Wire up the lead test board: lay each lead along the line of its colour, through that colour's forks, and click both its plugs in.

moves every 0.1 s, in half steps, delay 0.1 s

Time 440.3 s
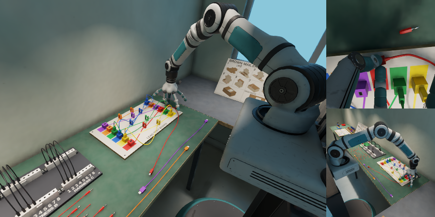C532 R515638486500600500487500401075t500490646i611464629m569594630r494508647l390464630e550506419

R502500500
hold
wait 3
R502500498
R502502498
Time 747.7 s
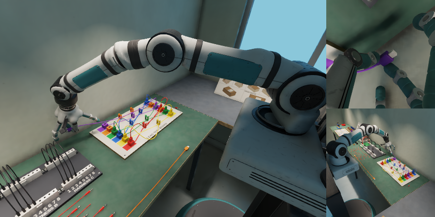C532 R398629399478594525431467564042t500485647i574476647m507512648r466546647l388464629e502525364

R508502503
R511498495498502500500
R515490488496504498500
R522486482494506495500
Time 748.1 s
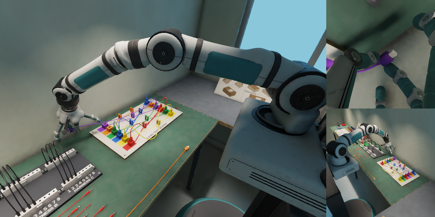C532 R399629399478594525431466564042t500485647i574476647m507512648r466546647l388464629e503524364

R527486477492508495500
R531486475492508495500
R533486475493508493500
R533486477493508493500
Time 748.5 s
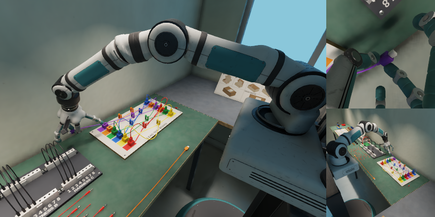C532 R404627394482596522433472569042t500485647i574476647m507512648r466546647l388464629e504517363

R530488481493506493500
R523490488494504495500
R517496492498504500500
hold
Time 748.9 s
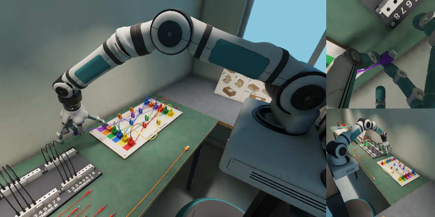C532 R410625390487598518435478573042t500485647i574476647m507512648r466546647l388464629e505512362

hold
R502496500
hold
hold
R504498500
